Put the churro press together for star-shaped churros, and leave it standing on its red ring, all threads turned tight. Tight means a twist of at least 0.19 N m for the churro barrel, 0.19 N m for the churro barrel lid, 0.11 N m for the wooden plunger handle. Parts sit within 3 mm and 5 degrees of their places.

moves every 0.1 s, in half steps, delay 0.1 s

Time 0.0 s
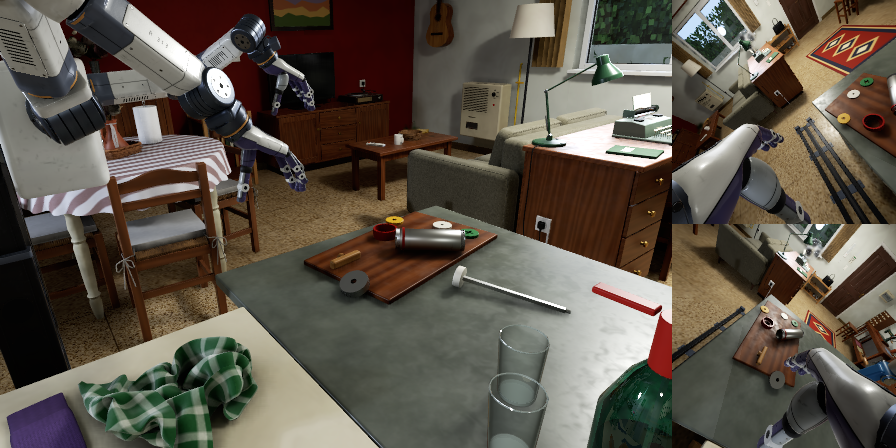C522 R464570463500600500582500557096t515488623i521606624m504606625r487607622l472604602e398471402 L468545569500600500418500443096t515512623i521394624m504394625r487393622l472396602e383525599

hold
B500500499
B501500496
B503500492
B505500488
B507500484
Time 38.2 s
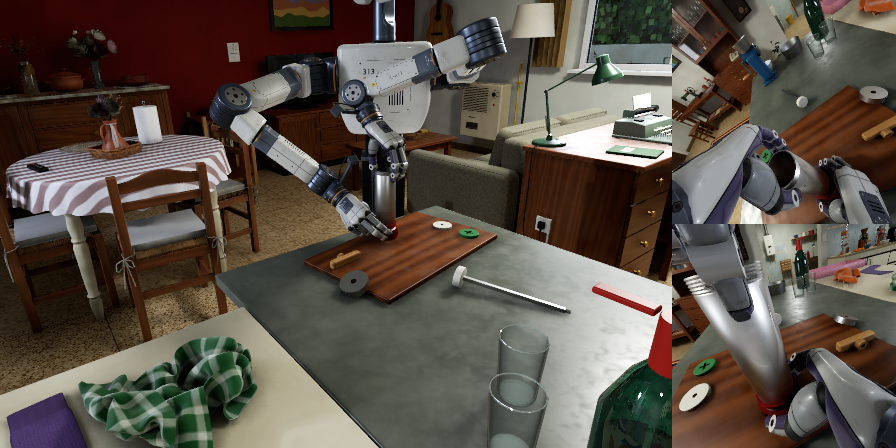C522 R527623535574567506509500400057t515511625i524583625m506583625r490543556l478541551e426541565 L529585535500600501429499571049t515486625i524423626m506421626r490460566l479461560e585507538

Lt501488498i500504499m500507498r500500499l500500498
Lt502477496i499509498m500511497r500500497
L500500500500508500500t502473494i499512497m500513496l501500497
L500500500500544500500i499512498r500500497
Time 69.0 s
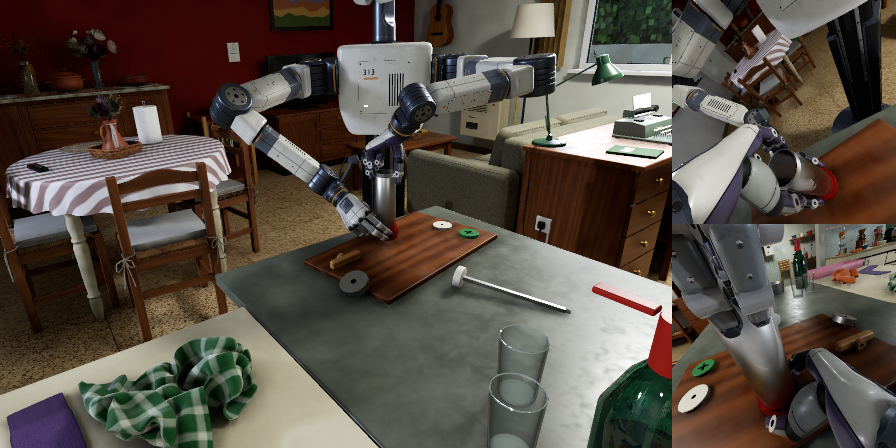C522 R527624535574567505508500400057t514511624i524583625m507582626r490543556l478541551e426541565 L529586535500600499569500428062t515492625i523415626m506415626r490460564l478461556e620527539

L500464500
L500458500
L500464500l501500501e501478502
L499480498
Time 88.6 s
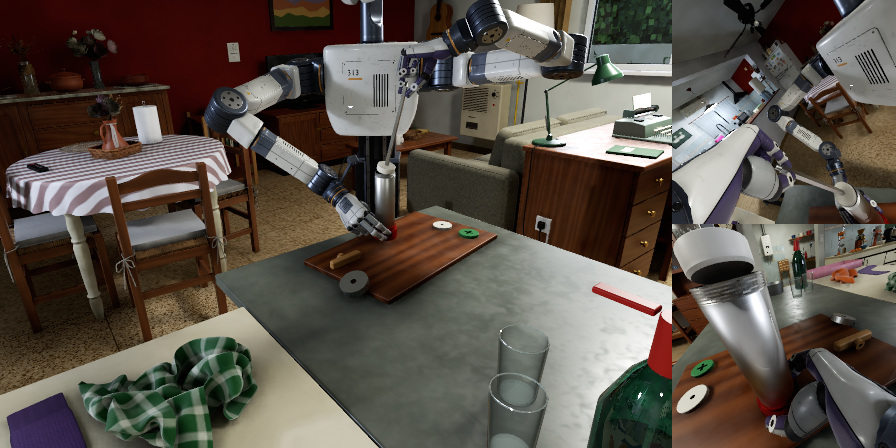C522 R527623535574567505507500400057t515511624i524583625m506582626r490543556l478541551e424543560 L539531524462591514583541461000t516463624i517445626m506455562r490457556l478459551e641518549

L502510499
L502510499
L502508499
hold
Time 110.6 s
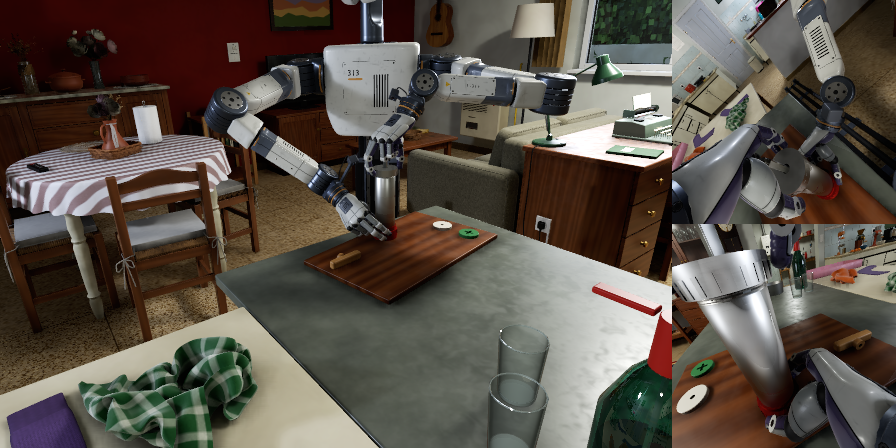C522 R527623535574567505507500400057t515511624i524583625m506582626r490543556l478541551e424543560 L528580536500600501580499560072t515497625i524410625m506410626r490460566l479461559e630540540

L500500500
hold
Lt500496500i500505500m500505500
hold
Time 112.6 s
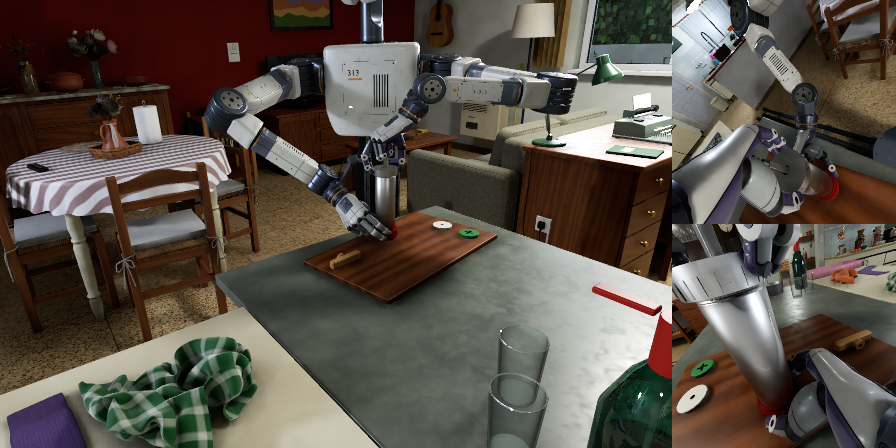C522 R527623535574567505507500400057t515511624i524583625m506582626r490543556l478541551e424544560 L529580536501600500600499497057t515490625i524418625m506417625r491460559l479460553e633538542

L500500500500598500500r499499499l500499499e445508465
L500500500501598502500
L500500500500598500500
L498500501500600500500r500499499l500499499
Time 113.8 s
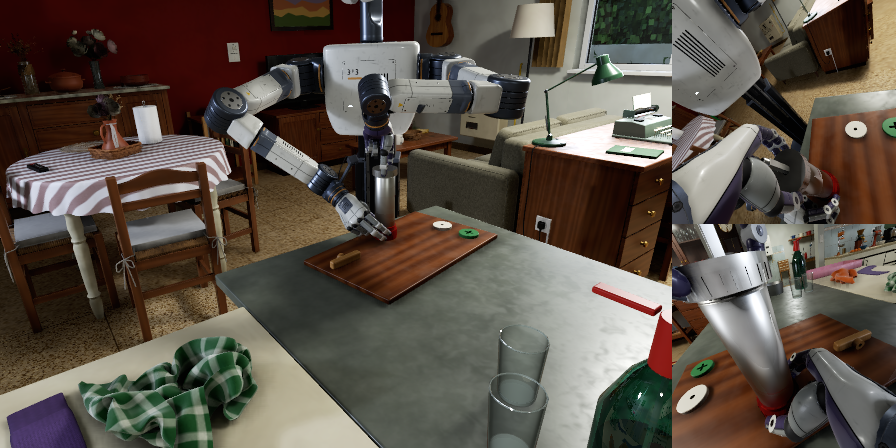C522 R527624535574567505507500400057t515511624i524582625m506582626r490543556l478541551e424544560 L528580536500600500482500402057t515490625i524418625m506418625r490457556l478458551e598537526

Lt500492500i499504500m500504500
Lt500501500i500499500m500499500
Lt500503500i500497500m500497500
L499500498500496500500t500504500i500495500m500495500
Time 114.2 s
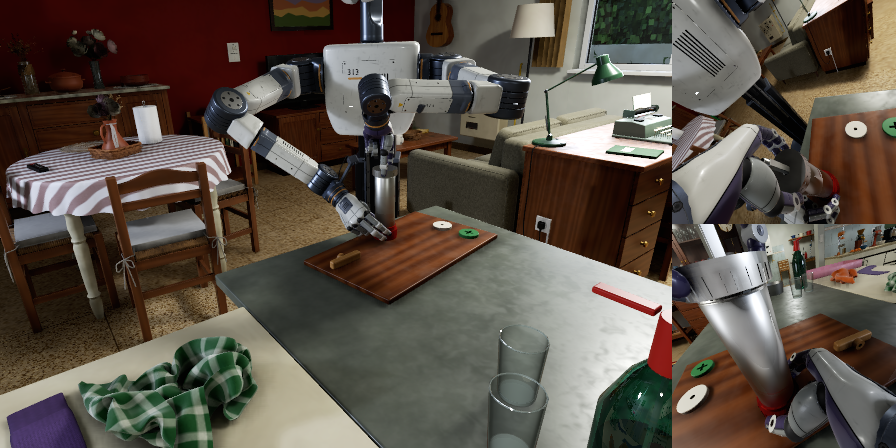C522 R527624535574567505507500400057t515511624i524583625m506582626r490543556l478541551e424543560 L528580536500600500482500402061t515492625i524417625m506417626r490457556l478458551e598537526

L499500498500466500500t500505500i500493500m500493500r500501502l500500502
L502500499500428500500t500504500i500495500m500495500r500502506l501502505e562502516
L504500499498408501500t500502500r500502504l501503505
L503500500498404501500r500502506l501502505e587498530
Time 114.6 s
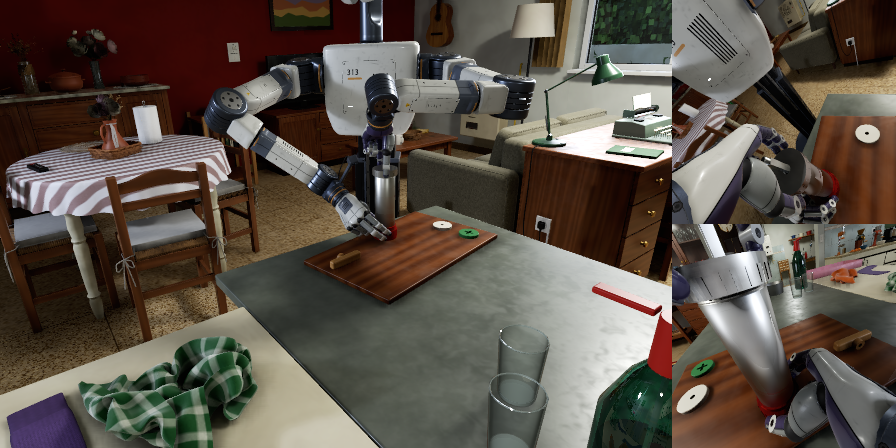C522 R527624535574567505507500400057t515511624i524582625m506582626r490543556l478541551e424543560 L528580535501600500516499401072t515497625i524410625m506410626r490458559l478459554e609537528

L500500500501404502500t500499500r500501505l500500503
L500498500501402502500r500501505l500500503
L500498500501402502500r500500502e577484540
L500500500498404501500r500500501
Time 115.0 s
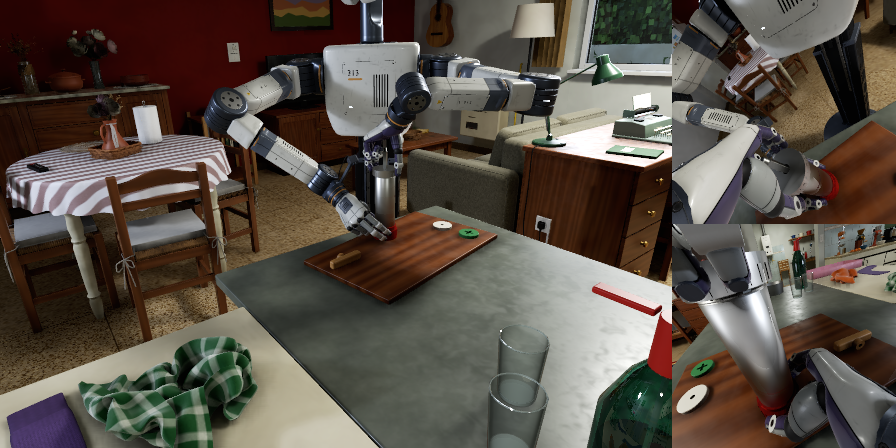C522 R527624535574567505507500400057t515511624i524582625m506582626r490543556l478541551e424544560 L528580535501600500570499429072t515497625i524410625m506410626r490460565l479460558e621537534

L500500500498406501500
L500500503498408501500
L500498503498410501500
L498500501501412502500i499501500m500501500e510510510
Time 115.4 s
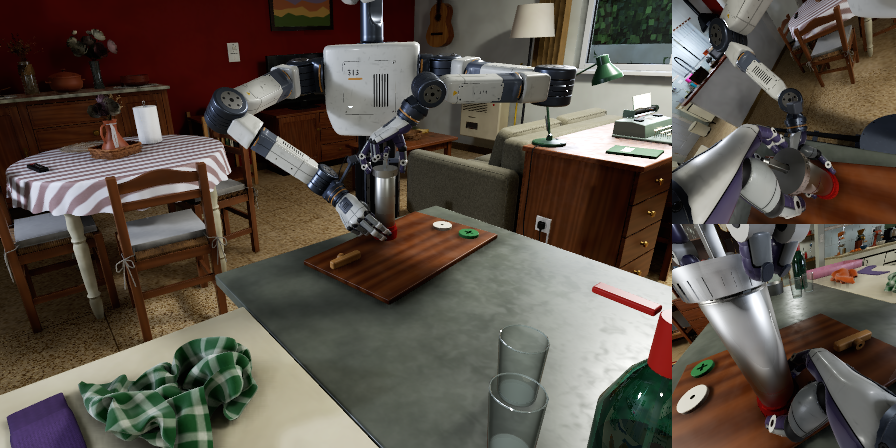C522 R527624535574567505507500400057t515511624i524582625m506582626r490543556l478541551e424544560 L529580535501600500599499490072t515496625i524410625m506410626r490460566l479461559e633533541

L498500501501412502500t500496500i499505500m500505500e496530498
L500500500500410500500
L499498498498428501500i500505500m500505500
L499498498498462501500t500496500i500505500m500505500
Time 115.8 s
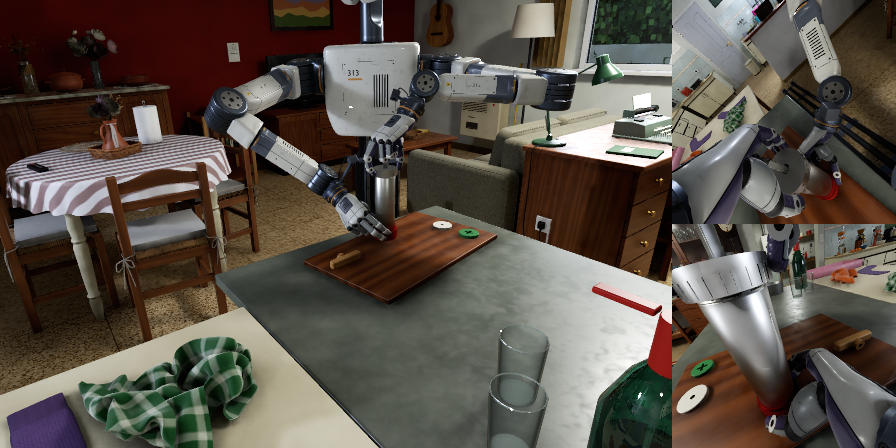C522 R527623535574567505507500400057t515511624i524583625m506582626r490543556l478541551e424544560 L529580536500600501582499558064t515493625i523414625m506414626r490460566l479461559e631537540

L500500500i500505500m500505500
Lt500501500i501500500m500501500
L500500500500520497500t500491500i500504500m500504499r500500499
L500502500500556497500t501480498i499508499m500508498r500500497l500500497
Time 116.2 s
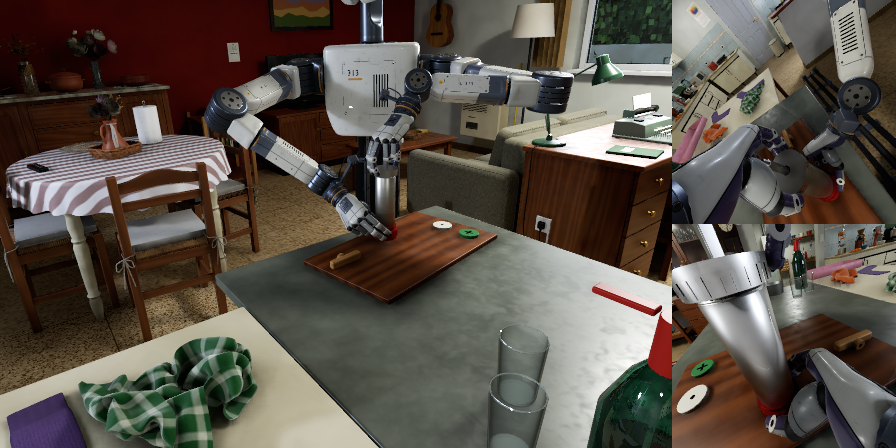C522 R527623535574567505507500400057t515511624i524583625m506582626r490543556l478541551e424544560 L528580536500600500577500564062t516493625i524416625m506416626r490460566l479461559e630537540

L500502500500582500500t501473496i499513499m500513497l501500497
L503500500501590502500r500500497
L502500499501590502500t500473495i499515498m500515497r500500497l501499498
L499500498501588502500t500474496l500500498
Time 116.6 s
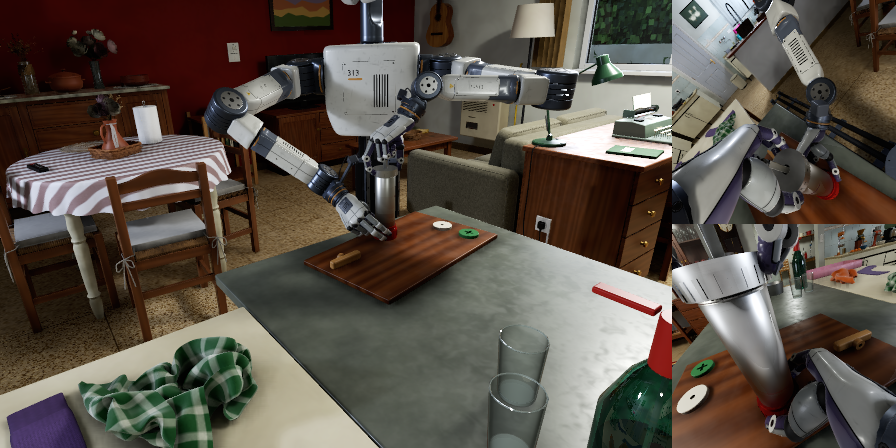C522 R527623535574567505507500400057t515511624i524583625m506582626r490543556l478541551e424544560 L529580536501600500599499512058t516490625i524417625m506417625r490460562l479461556e634536542

L499500498500592500500i498516498r500500497l500500498
L500500500500594500500r500500497l500500498
L500500500500596500500
L500500500500598500500i499515499r500499498l500499498
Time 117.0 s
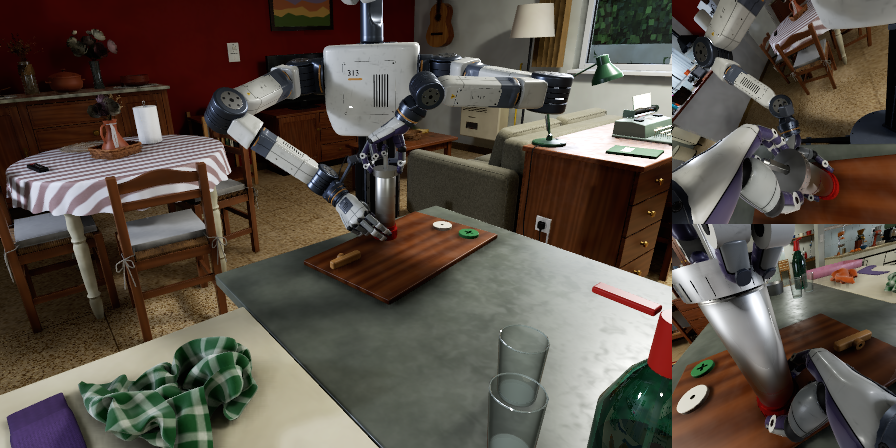C522 R527623535574567505507500400057t515511624i524583625m506582626r490543556l478541551e424544560 L529580535501600500586499448058t516490625i524418625m506417625r490460559l479460554e625539536

L500500500500596500500e421504461
L500500500500596500500
L500500500500596500500r499499499l500499499
L500500500500596500500e417492472
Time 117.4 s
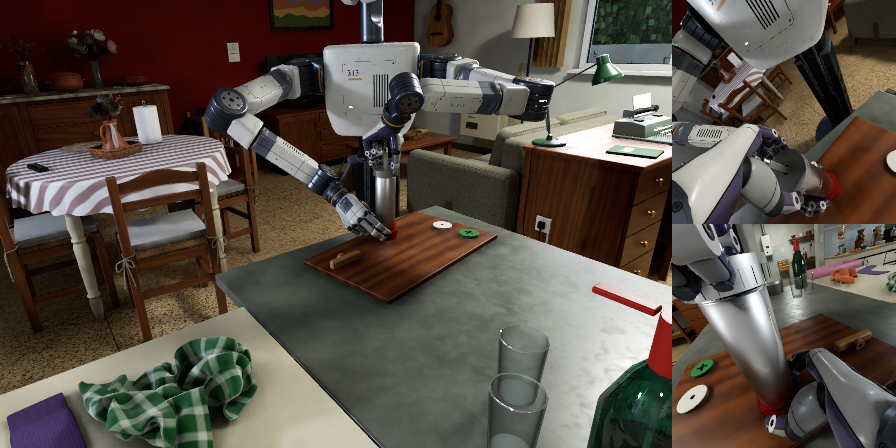C522 R527623535574567505507500400057t515511624i524583625m506582626r490543556l478541551e424544560 L529580535500600500539500408058t516490625i524418626m506417625r491459558l479459552e613540530

L500500500499588498500e427480477
L499500498499554498500r500499499
hold
hold
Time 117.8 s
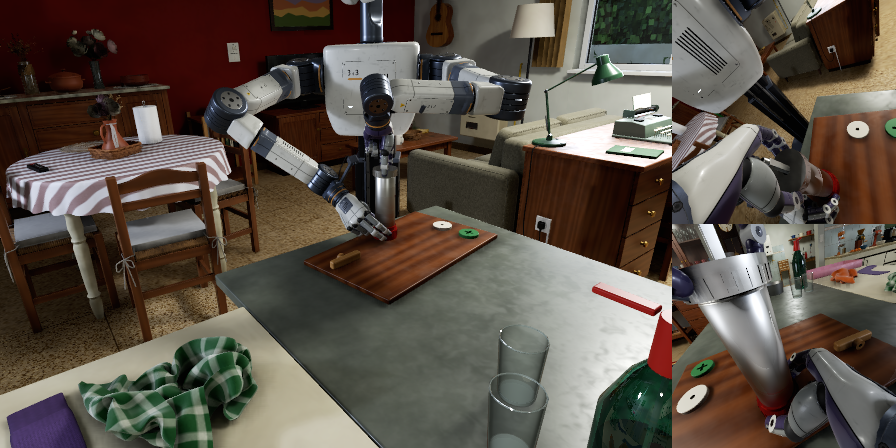C522 R527624535574567505507500400057t515511624i524583625m506582626r490543556l478541551e424544560 L528580535500600500481500402057t516490625i524418626m506418625r490458556l478458551e598538526

Lt500474496i498514498m500513497r500499499
L500500500t500488499i499507499m500506499
Lt501500500i500499500m500499500r500501500
Lt500502500i500498500m500498500r500501500
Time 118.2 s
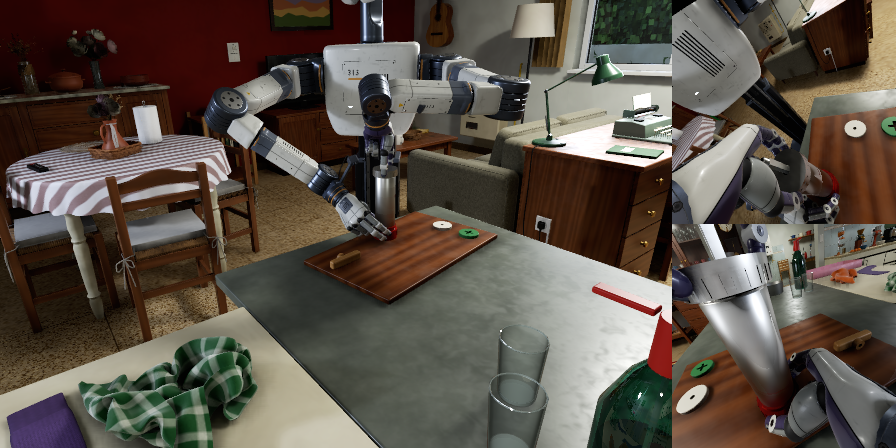C522 R527623535574567505507500400057t515511624i524583625m506582626r490543556l478541551e424543560 L528580535500600500481500402058t515490624i524418625m506417625r490457556l478458551e598538526

L500500500500492500500t500504500i500496500m500496500
L500500500500460500500t500506500i500493500m500493500r500501502l500501502e535496508
L501500502500426500500t500505500r500501506l500501503
L503500500500408500500t500502500i500497500m500497500r500501506l500501503
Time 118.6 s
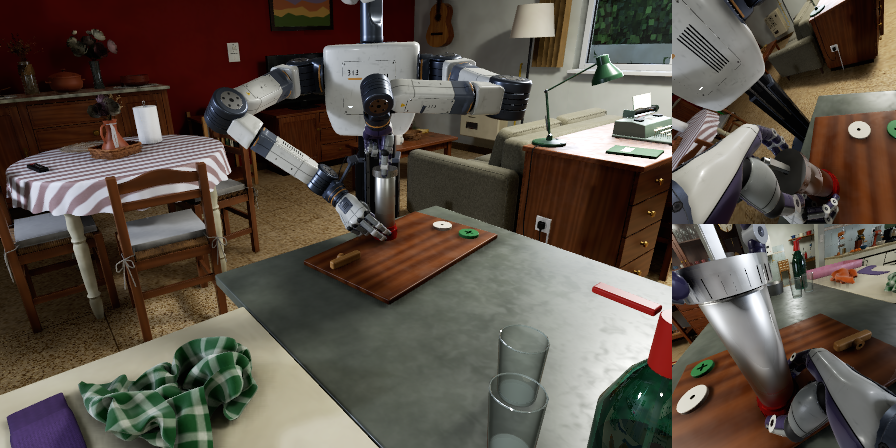C522 R527624535574567505507500400057t515511624i524583625m506582626r490543556l478541551e424544560 L528580535500600499501499400070t516496625i524411625m506411625r490459557l478459552e605537527

L501500502501404502500r500501503l501501505e581500529
L500500500501402502500t499499500r500500502
L500500500501404502500r500500502l501501504
L500500500500402503500r500500502
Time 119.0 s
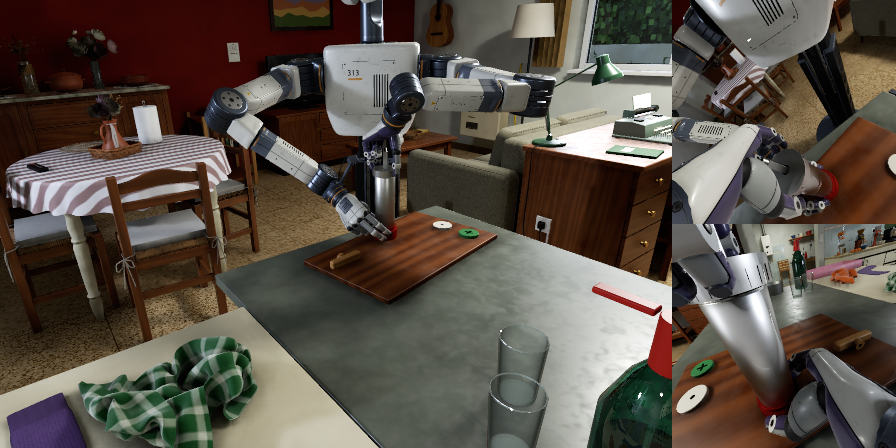C522 R527624535574567505507500400057t515511624i524583625m506582626r490543556l478541551e424544560 L528581535501600500565499424072t515497624i524410625m506410625r490460562l479460557e622537534

L501500502498404501500r500500502e566480539
L501498502498406501500r500500502l500500501
L500498500500408503500r500500502
L498500501501410502500
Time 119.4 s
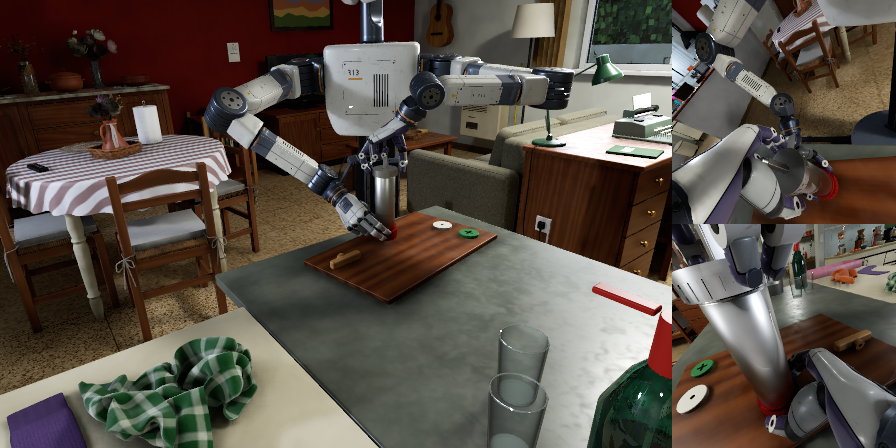C522 R527623535574567505507500400057t515511624i524583625m506582626r490543556l478541551e424544560 L529580535501600500599499483072t515496624i524410625m506410625r490460565l479461559e633533541

L500500503501412502500t500498500i500502500m500502500e508514509
L498500501500410500500t500496500i500505500m500505500e492536496
Rt503544488i497476495m500479494 L500500500500410500500t500496500
L499498498498432501500t500496500i500505500m500505500
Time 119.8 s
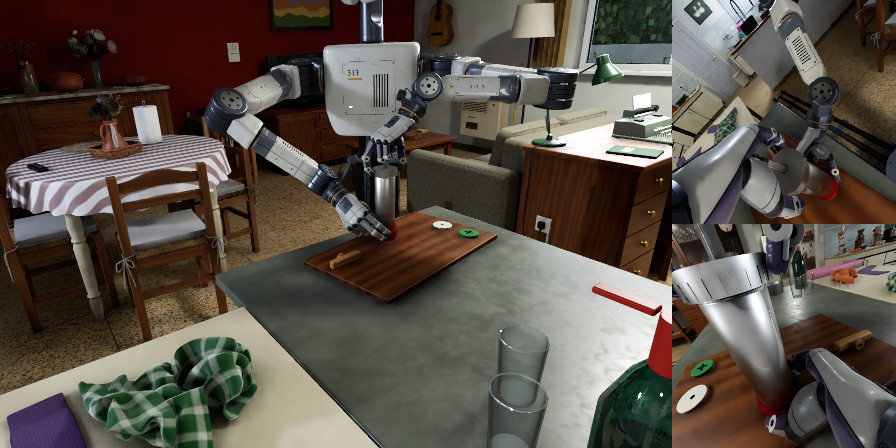C522 R527623535574567505507500400057t515511624i524583625m506582626r490543556l478541551e424543560 L529581536500600501588499547066t515494624i524413625m506413625r490460566l479461559e632538541

L499498498498466501500t500496500i500505500m500505500
L500500500t500496500i500499500m500505500
Lt500499500i500501500m501500500
L501500502500526497500t501489500i499505500m500504499r500500498l500500499
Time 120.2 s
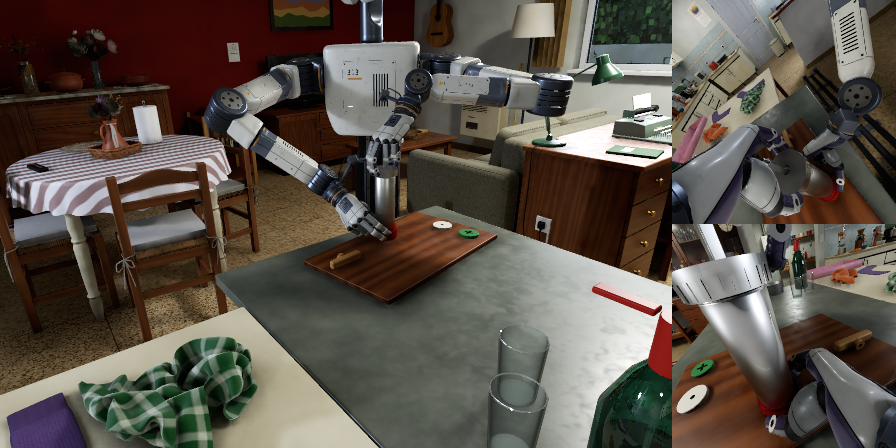C522 R527623535574567505507500400057t515510624i523582625m507582625r490543556l478541551e424543560 L528580535499600500575500566061t515492624i524415625m506416625r490460566l479461559e630539540

L500502500500564497500t501479498i499511499m500510498r500500497l500500497
L500502500500586500500t501474496i499513499m500513497l501500497
L502500499501592502500i499513499r500500497
L502500499501592502500t501474496i499515499m500515498r500500497l501499498
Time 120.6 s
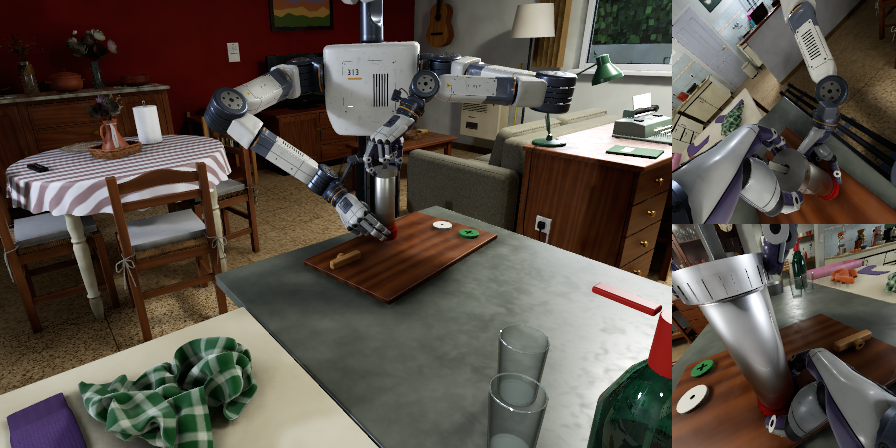C522 R527623535574567505507500400057t515510624i523582625m507582625r490543556l478541551e424544560 L529581536501600500597499525058t515489625i524417625m506416625r490460563l479461557e634537542

L499500498501592502500l500500498
L498500501501592502500r500500497l500500498
L500502500500594500500m500514497l500500498
L500500500500596500500r500499497l500499498e434510461
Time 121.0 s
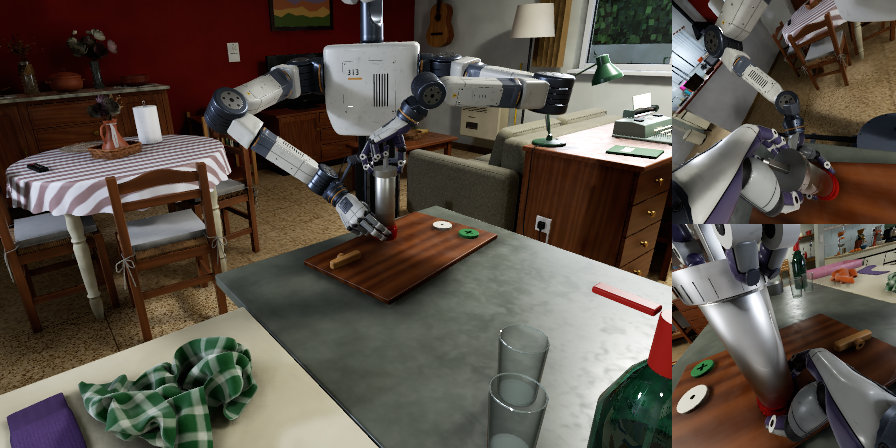C522 R527623535574567505507500400057t515510624i523582625m507582625r490543556l478541551e424543560 L529581536500600500591500459057t515489625i524417626m506417625r490460560l479460554e627539538

L500500500500598500500
L500500500500598500500l500499498
L500500500500596500500r499499498e420500465
L500500500500596500500
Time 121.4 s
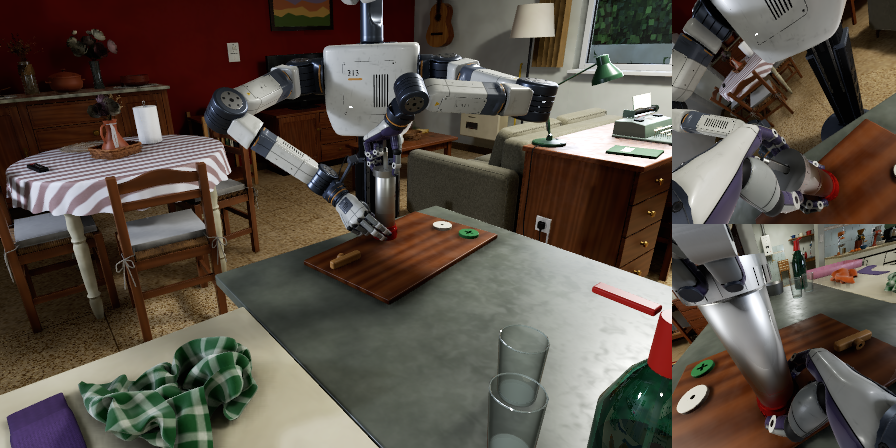C522 R527623535574567505507500400057t515510624i523582625m507582625r490543556l478541551e424544560 L529581536500600500543500410057t515489625i524417626m506417625r491459558l479459552e611541530

L500500500500596500500e419490474
L499500498500578500500t501473495r500498499l500499499e435482481
L499500498499540498500
L500500500499512498500
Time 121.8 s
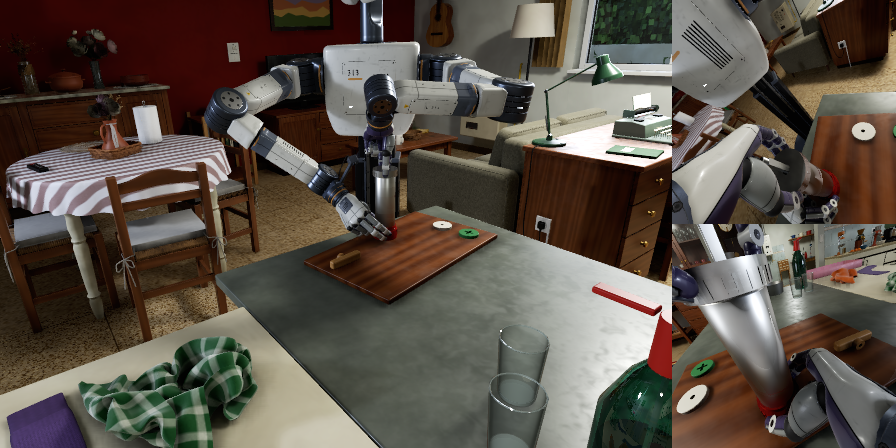C522 R527623535574567505507500400057t515510624i523582625m507582625r490543556l478541551e424543560 L528581535499600500487500401057t515489625i524417626m506417625r490458556l478459551e600539526

hold
hold
L500500500t500485499i499508500m500508499e502490499
L500500500502500499500t500499500i500501500m500501500e500480497
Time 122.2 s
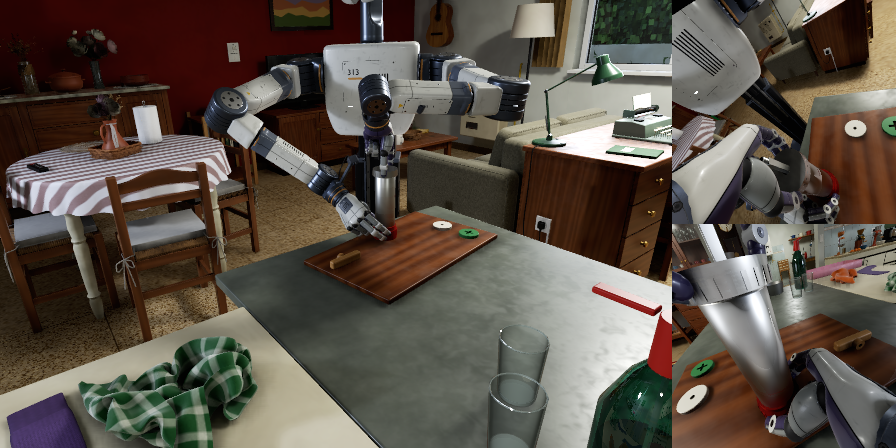C522 R527623535574567505507500400057t515510624i523582625m507582625r490543556l478541551e424544560 L528581535500600500482500402057t515489624i524417626m506417625r490457556l478458551e599537526

Rt502544488i499477496 Lt500502500i500498500m500498500e502482499
L500500500500494500500t500504500i500496500m500496500e508484501
L500500500500460500500t500507500i500493500m500493500r500501502l500501501e535494508
L501500502500426500500i500494500m501494500r500502504l500502504
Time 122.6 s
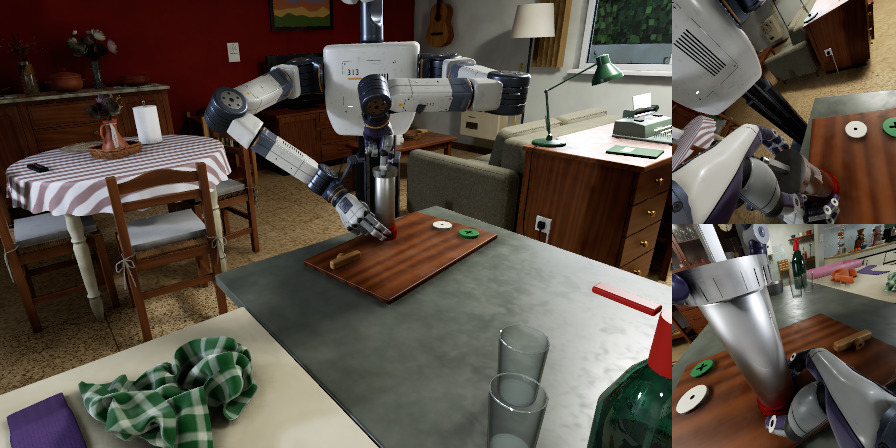C522 R527624535574567505507500400057t515510624i524582625m507582625r490543556l478541551e424543560 L528581535500600500483500401062t515492624i524415626m505415626r490457556l478458551e599534525

L503500500500408500500t500503500i500497500m501497500r500503505l501503504
L503500500501404502500r500501506l501501505
L500500500500402503500t500499500i499501500
L500500500498404501500r500500502l500500502
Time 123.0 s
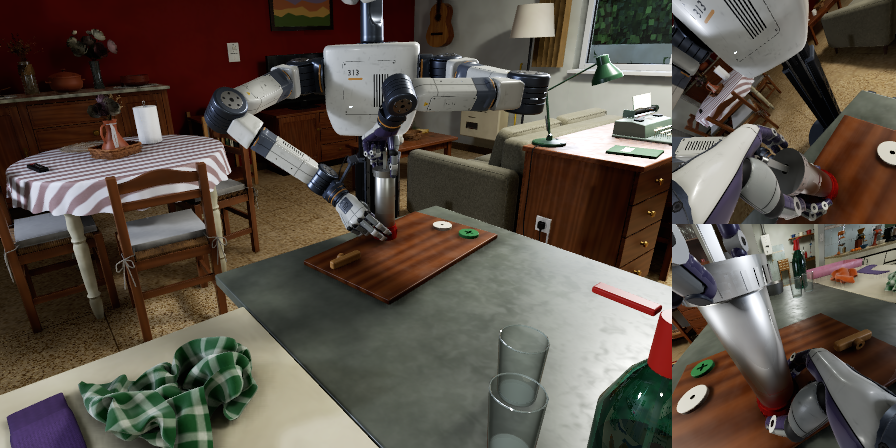C522 R527623535574567505507500400057t514510624i524582625m507582625r490543556l478541551e424543560 L529581535501600500550500414073t515497625i524410626m506409626r490460562l479461556e618536532

L500498500500404500500r500500502l500500502
L500498500501404502500r500500502e566482539
L501500502500406503500l500500502
L500500503498410501500r500500502
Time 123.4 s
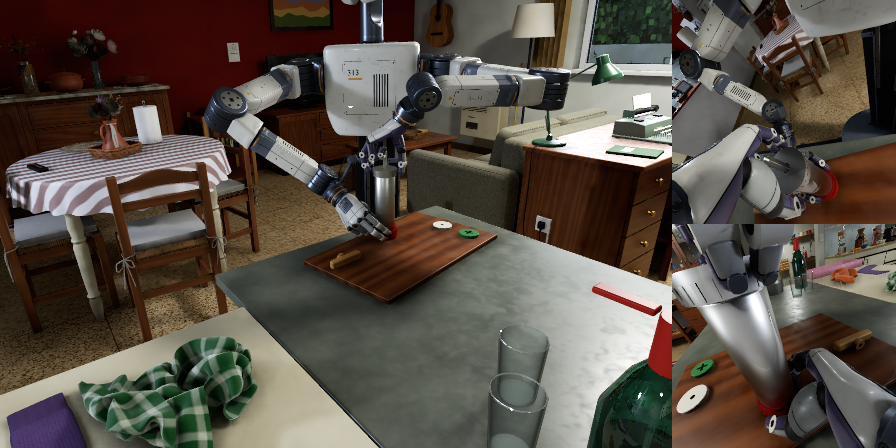C522 R527623535574567505507500400057t514510624i524582625m507582625r490543556l478541551e424543560 L529581535501600500594499467072t515497624i523410626m506410626r490459565l478461558e631533540

L500500503498414501500
L498498501500416503500l501500501e512506511
L498498501501414502500t500496500i500503500m500505500e497530500
L500500500500410500500
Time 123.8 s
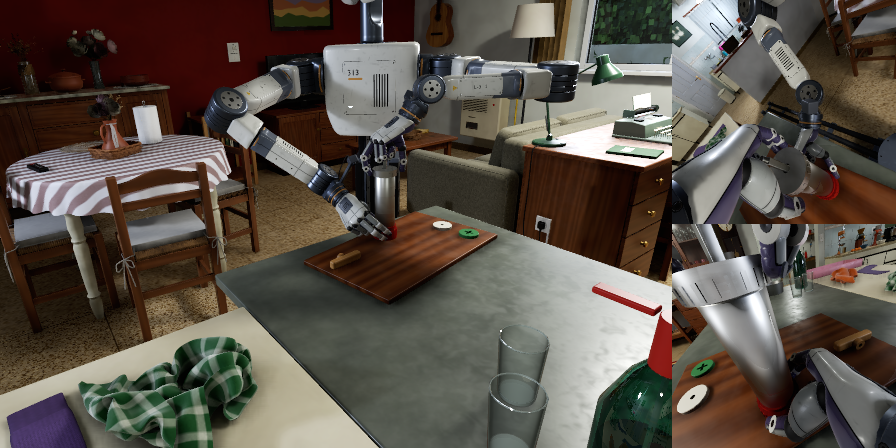C522 R527623535574567505507500400057t514510624i524582625m507582625r490543556l478541551e424544560 L529581536500600500598500520072t515497624i523410626m506410626r490459566l478461559e635532542

L499498498498424501500t500496500m500505500
L499500498498458501500t500496500i500503500m500505500
Rt504544488 Lt500496500i500503500m500505500
Lt500496500i500503500m500505500
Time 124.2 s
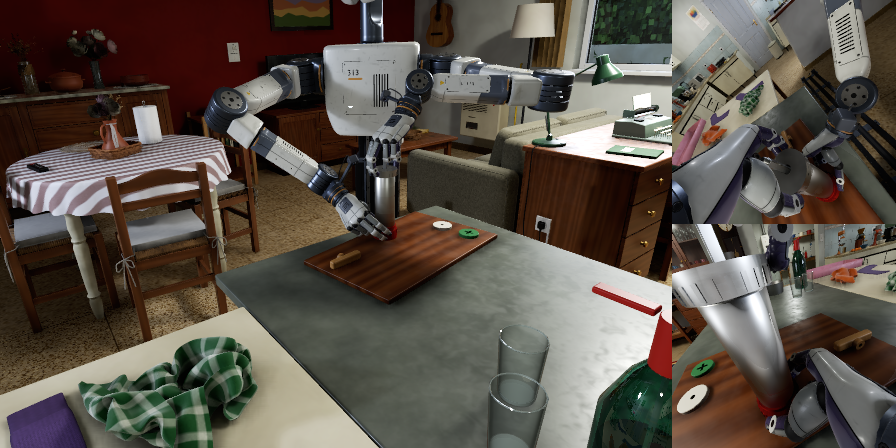C522 R527623535574567505507500400057t514510624i525582625m507582625r490543556l478541551e424543560 L528580535499600500575501566062t515492624i523414626m506416626r490459566l479461560e631536540

L500500500502518499500t500501500i500503500m500500499
L498500501500552497500i500503500
L500502500500580500500t500493500i500502500m500504499r500500499l500500499
L502502499500588500500t500481499i500506500m500509499r500500497l500500497
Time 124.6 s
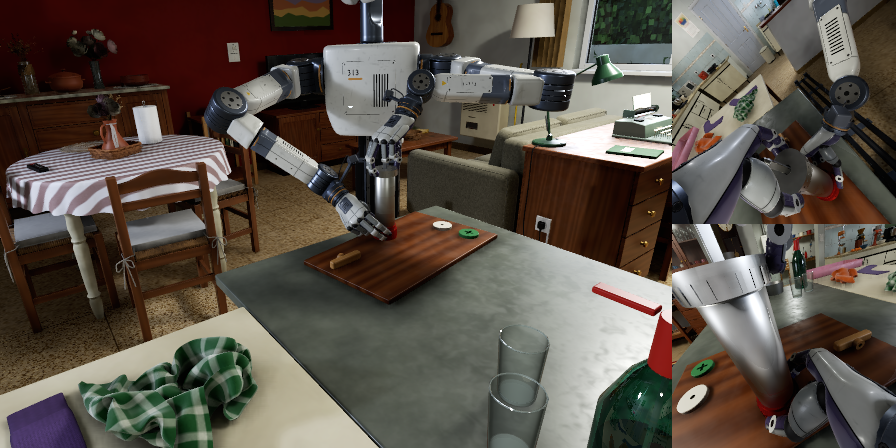C522 R527623535574567505507500400057t515510624i525582625m507582625r490543556l478541551e424543560 L528581536501600500589499545062t515493624i523416626m506416625r490459566l479461560e634535542

L502500499501588502500t501472496i499510499m500514498
L500498500501590502500t501473496i499512499r500500497
L499500498501592502500i499513499m500516497r500500497l501499498
L499500498500596500500t500474496l501499498
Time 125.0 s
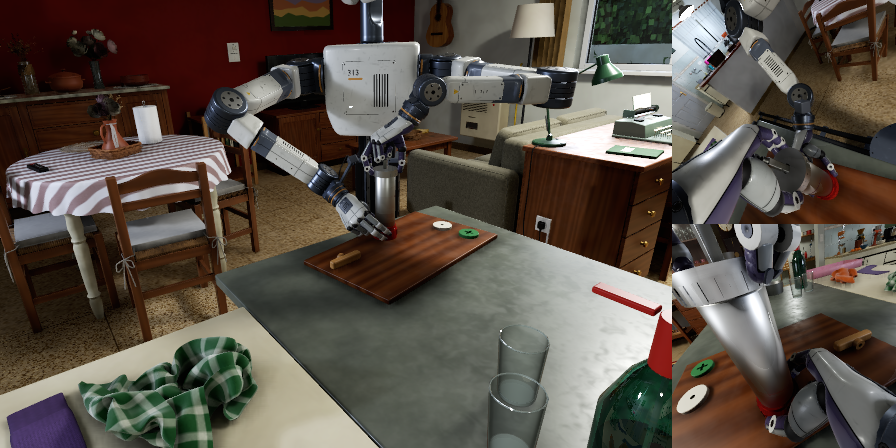C522 R527623535574567505507500400057t515510624i525582625m507582625r490543556l478541551e424543560 L529581536500600500598500482058t516489625i523416626m506417625r490459563l479461557e631536540

L500500500500596500500r500500497l501499498
L498500501500596500500r500500497l500500498e431508461
L500500500500598500500
L500500500500596500500r500499497l500500498
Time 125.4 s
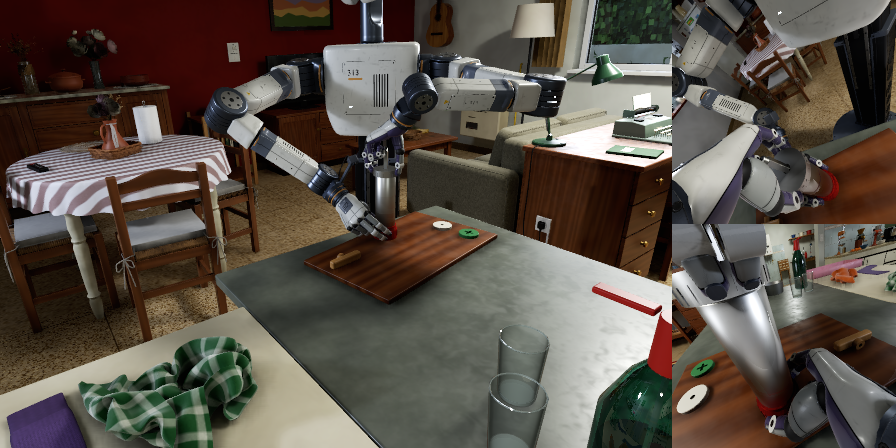C522 R527624535574567505507500400057t515510624i525582625m507582625r490543556l478541551e424543560 L529581536500600500564500423058t516490625i524417626m506417625r490459560l479460554e618538532

L500500500500598500500e419500468
L500500500500596500500
L498500501500590500500t500474496r499499498l500499499e427482477
L498498501500556497500
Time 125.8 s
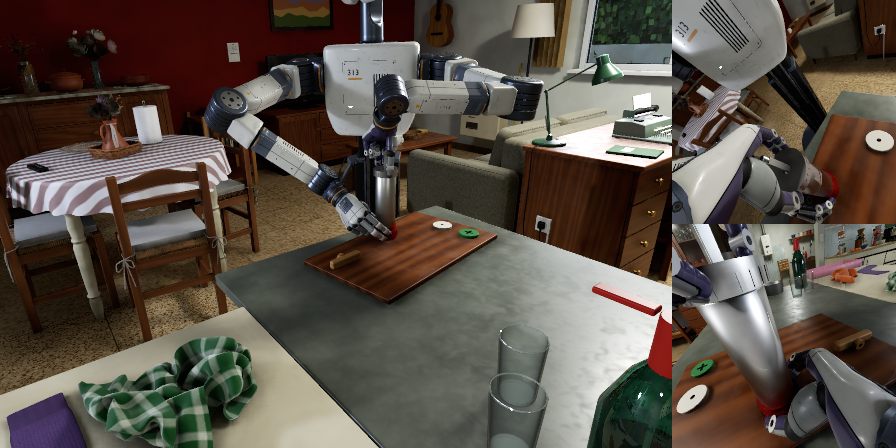C522 R527624535574567505507500400057t515510624i525582625m507582625r490543556l478541551e424543560 L529581536499600500499500400058t516490625i524417626m506417625r490459557l479460552e601537526

L500498500500522497500
hold
hold
hold
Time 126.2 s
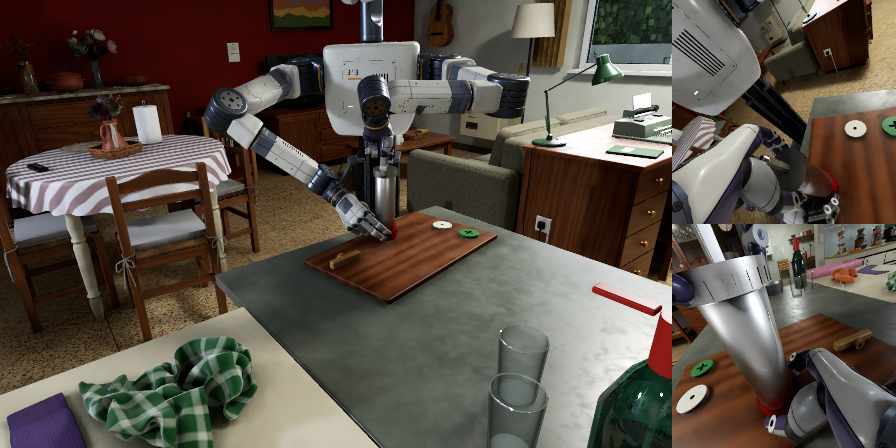C522 R527624535574567505507500400057t515510624i525582625m507582625r490543556l478541551e424543560 L528581535500600500481500402058t516490625i524417626m506417625r490458556l478459552e598536526

hold
hold
hold
hold
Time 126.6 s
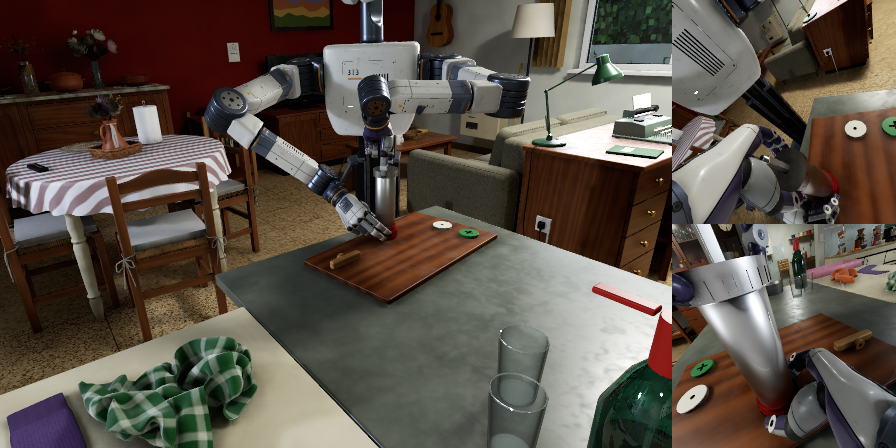C522 R527624535574567505507500400057t515510624i525582625m507582625r490543556l478541551e424543560 L528581536500600500481500402058t515490625i524417626m506417625r490458556l478459552e598536526

L500496500t499487499i500506500m500508499
Lt501500500i500501500m500501500
Lt500502500i500498500m500498500
L501496502500492500500t500504500i500496500m500496500
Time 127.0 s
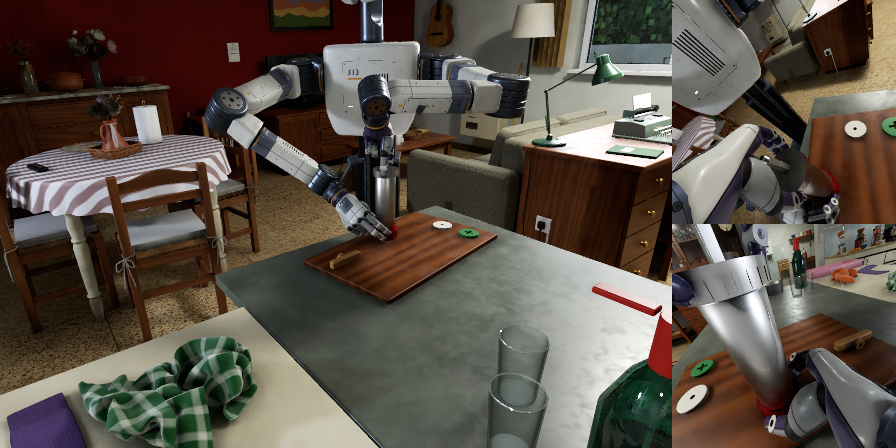C522 R527624535574567505507500400057t515510624i525582625m507582625r490543556l478541551e424543560 L528581535500600500482500402059t515491625i524416626m506417626r490458556l478459552e598536526

L501498502498460501500t500505500i500493500m500493500r500501502l500501502
L500500500498426501500t500505500i500495500r501503503l500501504e562500516
L502502499501408502500t500503500i500498500m500497500r500501506l500501503
L502500499501404502500t499501500l501502503
